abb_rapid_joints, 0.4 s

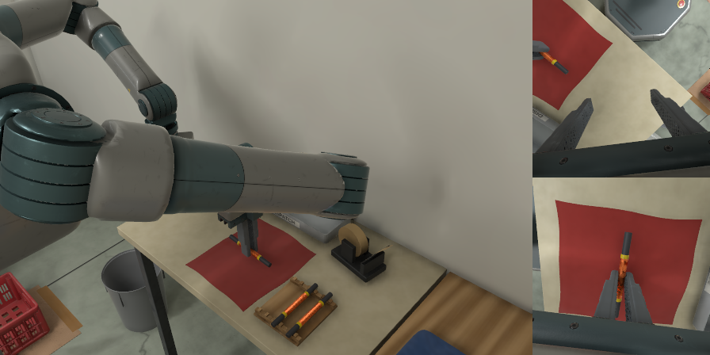R joints 64 17 -105 94 63 -71 -4, 505 -20 42, 0 0 -100, 100 -2 0, 12. L joints 85 37 -122 124 -114 64 144, 443 175 148, 0 0 -100, -77 64 0, 99. Torso joints 897. Base. Camera -64 -754 916, 54 61 -58, 72 -69 -6
T_ROB_R: MoveAbsJ [64.5,16.6,-104.5,94.0,62.6,-71.4,-3.8], vmax, fine, tool0;
T_ROB_R: g_MoveTo 12.0;
T_ROB_L: MoveAbsJ [85.5,36.8,-121.6,123.8,-114.1,64.3,143.8], vmax, fine, tool0;
T_ROB_L: g_MoveTo 99.0;
Set_torso [896.6];
Set_base [0.0,0.0,0.0];

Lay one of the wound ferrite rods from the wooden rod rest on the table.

T_ROB_R: MoveAbsJ [64.2,16.5,-104.9,93.4,62.2,-70.9,-5.2], vmax, fine, tool0;
T_ROB_R: g_MoveTo 7.1;
Set_base [0.0,-0.1,0.0];
